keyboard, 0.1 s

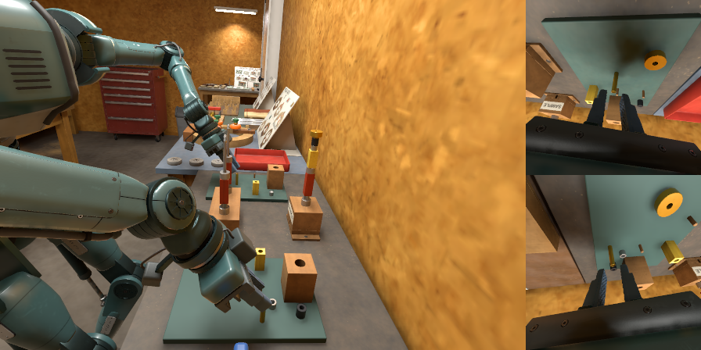R 16 327 297, 57 80 19, -32 0 95, 24. L -71 330 799, 59 80 -13, 22 0 98, 23. Base. Camera 1203, 3 40 92, 100 -7 0

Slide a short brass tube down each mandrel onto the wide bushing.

R> d2 f12 w1 L> d3 f11 s1
